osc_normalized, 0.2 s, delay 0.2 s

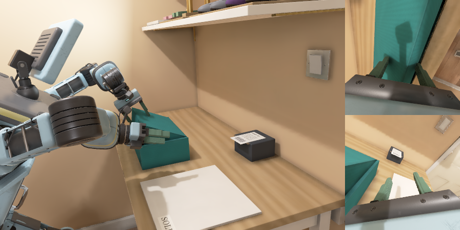R 569 -190 155, 96 -8 -26, 11 -77 63, 57. L 534 85 152, 42 -1 -91, -91 2 -42, 71. Base. Camera 374 -1034 504, 25 92 -30, 95 -29 -9

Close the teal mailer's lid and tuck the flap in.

[0.063, -0.028, 0.009, -0.197, 0.051, 0.106, -0.04, -0.030, 0.000, -0.027, -0.004, 0.210, -0.003, -0.53, 0.000, 0.000, 0.000]
